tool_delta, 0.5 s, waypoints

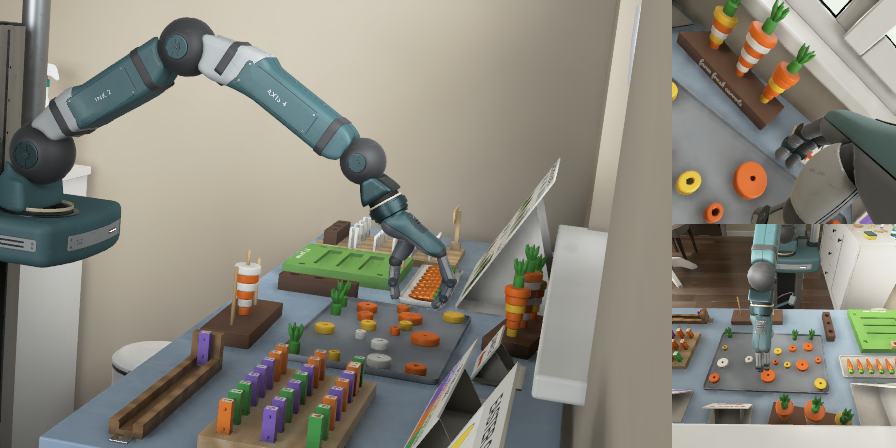R 176 432 1782, -2 100 0, 95 2 -30, 55, tips 15 12 124, 24 82 125, 6 82 125. Base. Camera 515, 2 18 98, 100 -10 0

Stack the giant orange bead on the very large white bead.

R506518512499500500499t500500500i500500500m500500500 B500500500
